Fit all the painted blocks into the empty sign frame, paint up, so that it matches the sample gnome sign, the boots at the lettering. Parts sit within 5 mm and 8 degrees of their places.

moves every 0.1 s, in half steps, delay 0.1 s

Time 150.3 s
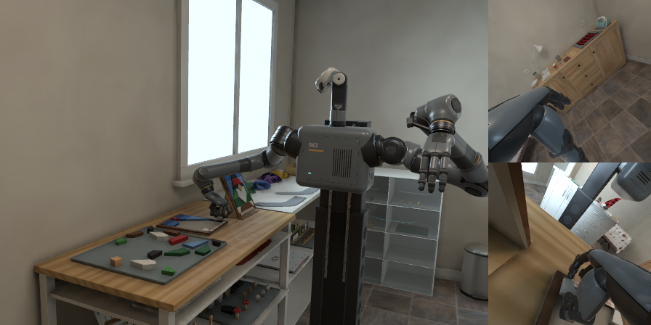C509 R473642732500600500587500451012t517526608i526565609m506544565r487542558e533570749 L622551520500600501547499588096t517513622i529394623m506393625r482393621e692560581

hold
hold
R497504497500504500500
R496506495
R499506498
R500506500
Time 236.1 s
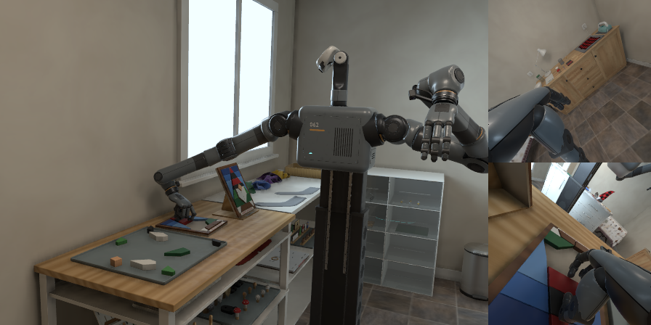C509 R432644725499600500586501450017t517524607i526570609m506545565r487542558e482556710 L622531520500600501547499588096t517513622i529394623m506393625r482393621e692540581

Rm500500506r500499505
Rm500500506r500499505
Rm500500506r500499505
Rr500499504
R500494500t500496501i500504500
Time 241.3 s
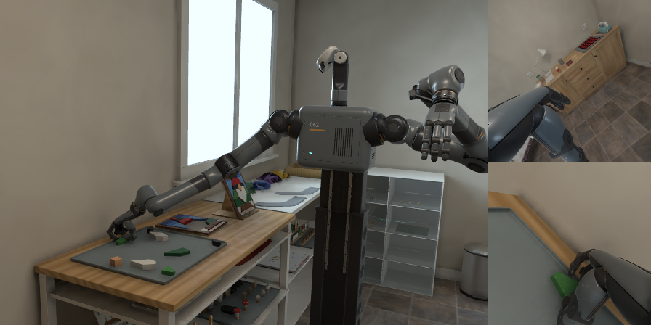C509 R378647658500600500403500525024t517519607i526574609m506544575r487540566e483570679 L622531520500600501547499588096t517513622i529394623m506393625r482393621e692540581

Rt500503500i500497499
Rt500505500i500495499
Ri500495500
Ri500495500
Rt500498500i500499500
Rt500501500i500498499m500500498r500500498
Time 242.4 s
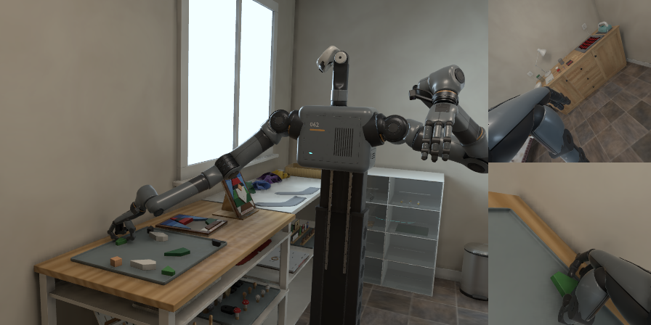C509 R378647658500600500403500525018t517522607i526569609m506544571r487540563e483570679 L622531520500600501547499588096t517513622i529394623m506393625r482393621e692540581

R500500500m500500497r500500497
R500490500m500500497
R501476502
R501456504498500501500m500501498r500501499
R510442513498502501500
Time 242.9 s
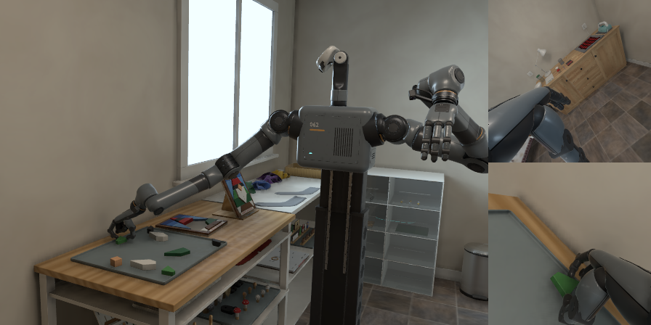C509 R378643658500600500403500526017t517523608i526569609m506544567r487540559e484571684 L622531520500600501547499588096t517513622i529394623m506393625r482393621e692540581

R531452546500514500500
R553470578499524498500
R568482594499530498500e550516594
R573484596499534498500e556512587
R577486596499536498500e560512575
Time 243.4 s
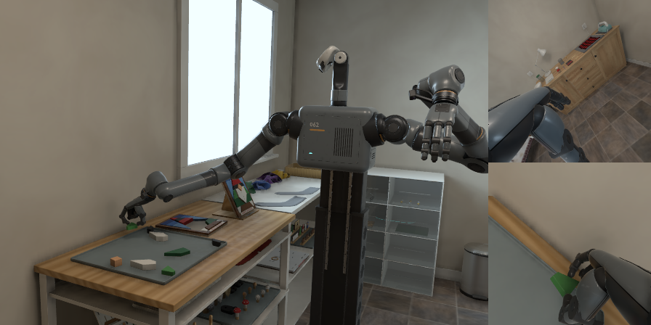C509 R390633676499600499410500543018t517523608i526569609m506545566r487541559e496574707 L622531520500600501547499588096t517513622i529394623m506393625r482393621e692540581

R578488594501536497500e564512563
R582496592501538497500e566512553
R584502587499540498500e569512543
R586504586501540497500e571510536
R589504583501542497500e570510530
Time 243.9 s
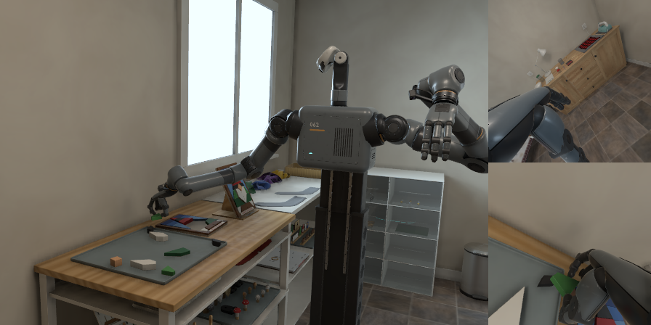C509 R413630700499600499431500572018t517523608i526569609m506545566r487541559e515578721 L622531520500600501547499588096t517513622i529394623m506393625r482393621e692540581

R592504580501544497500e572510523
R592506575499546498500e571510517
R594510574499548498500e571510510
R593516571501548497500e568510503
R585522563501546497500e559510496
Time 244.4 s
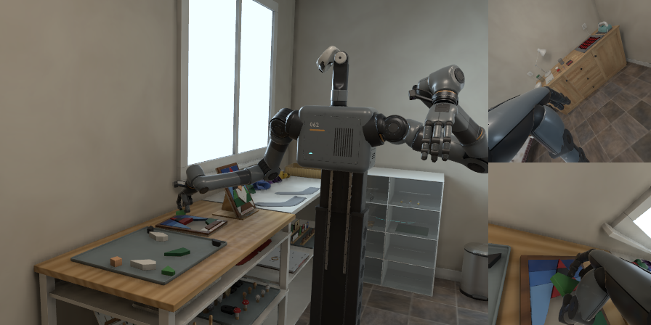C509 R438631722499600499467501594018t517523608i526569609m506545566r487541559e535580726 L622531520500600501547499588096t517513622i529394623m506393625r482393621e692540581

R577528553501542497500e550508491
R561530540501534497500
R541528527500524500500
R521524515500512500500
R507518506501504497500
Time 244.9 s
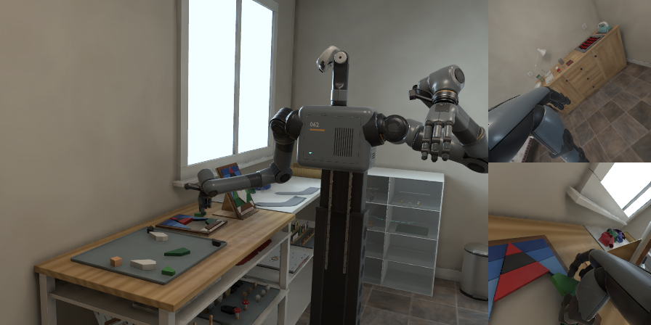C509 R454638733499600499497501600018t517523608i526569609m506545566r487541559e544582723 L622531520500600501547499588096t517513622i529394623m506393625r482393621e692540581

R502510499
R499504498
hold
hold
hold
R501500502501502502500
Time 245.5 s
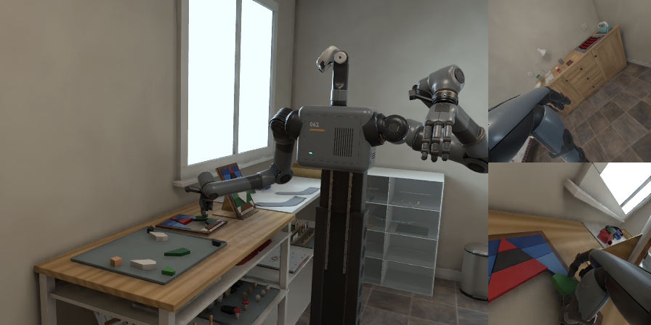C509 R455640733500600500498500600018t517523608i526569609m506545566r487541559e544582723 L622531520500600501547499588096t517513622i529394623m506393625r482393621e692540581

R502500506501504502500
R503504507500504500500
R501508504
R500510500
R500508500
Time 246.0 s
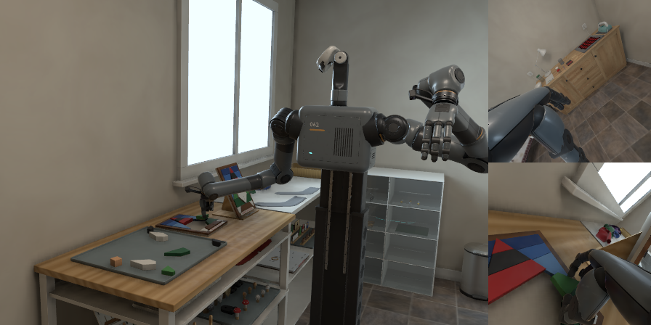C509 R455641734500600500500500600018t517523608i526569609m506545566r487541559e544582722 L622531520500600501547499588096t517513622i529394623m506393625r482393621e692540581

R500506500
R500506500
R500508500
R502508499
R502508499
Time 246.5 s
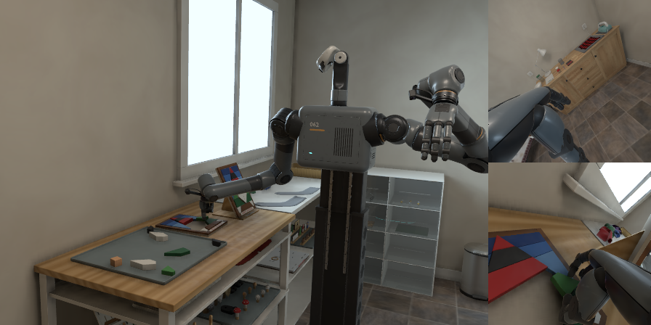C509 R455643734500600500500500600018t517523608i526569609m506545566r487541559e544583722 L622531520500600501547499588096t517513622i529394623m506393625r482393621e692540581

R500508500
R503506501
R505502502
R505502502
R505500502
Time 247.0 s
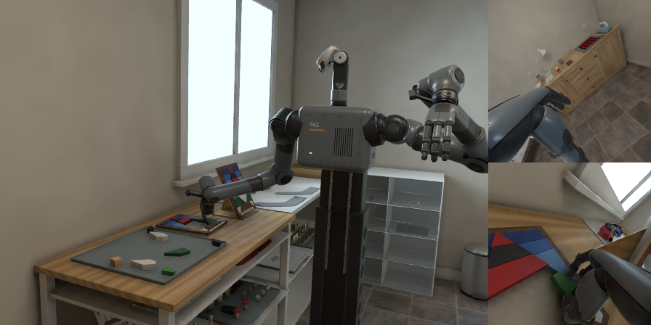C509 R456645735500600500500500600018t517523608i526569609m506545566r487541559e545583722 L622531520500600501547499588096t517513622i529394623m506393625r482393621e692540581

R505500502
hold
hold
Rt502503499r500501499
hold
hold
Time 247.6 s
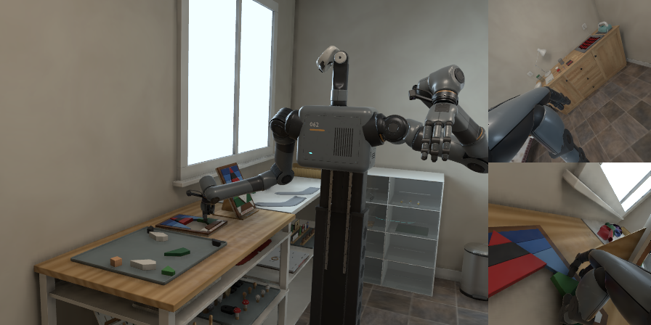C509 R457645735500600500500500600018t517523608i526569609m506545566r487542558e545583722 L622531520500600501547499588096t517513622i529394623m506393625r482393621e692540581

Rt500502500i500497499
Rt499500500i500499500r500499501
Rt499499500i500501500
Rt499498500i500502500
Rt500498500
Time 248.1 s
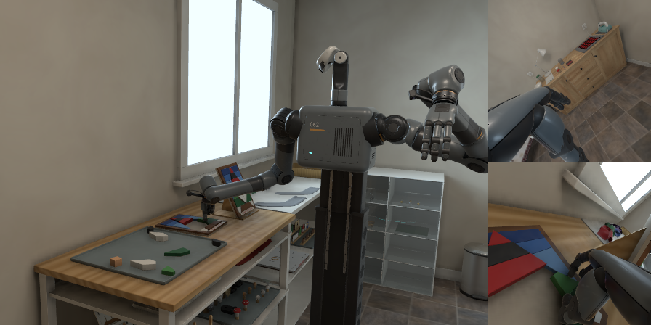C509 R457645735500600500500500600019t517522608i526570609m506545566r487541559e545583722 L622531520500600501547499588096t517513622i529394623m506393625r482393621e692540581

hold
Rt500499500i500501500
Rt500499500
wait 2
R500490500t500494501i500506500m500500502r500500501
R496478500498500501500t500493501m500499505r500499504
R477470492t500496500m500499507r500499506e479498506
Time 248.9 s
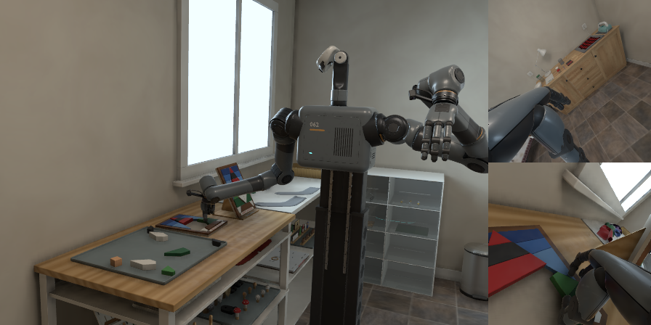C509 R457643735500600500500500600026t517517608i527575609m506545567r487541559e545583722 L622531520500600501547499588096t517513622i529394623m506393625r482393621e692540581

R454470482r500499506e455502501
R428474466m500500504e428508486
R411478449r500500502e409510472
R406478432m500500502e403508461
R411478422e405504452
